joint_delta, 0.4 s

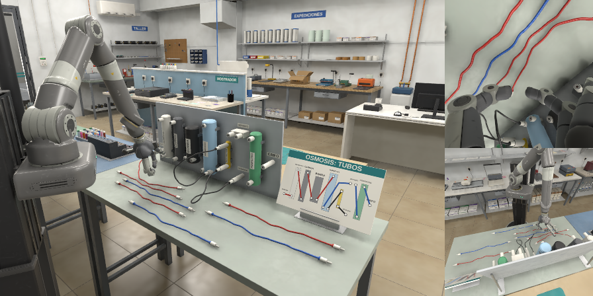R joints -66 39 -14 124 -45 0 33, 398 389 109, 29 16 -94, 33 91 26, 23, tips 0 -25 157, 30 125 157, 0 22 160, -30 123 158. Torso joints 927. Base. Camera 232 -1011 670, 33 89 -31, 94 -35 -1

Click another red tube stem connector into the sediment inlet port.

R627615586318492754402499t500500500i500500500m500500500r500501499 B500500500
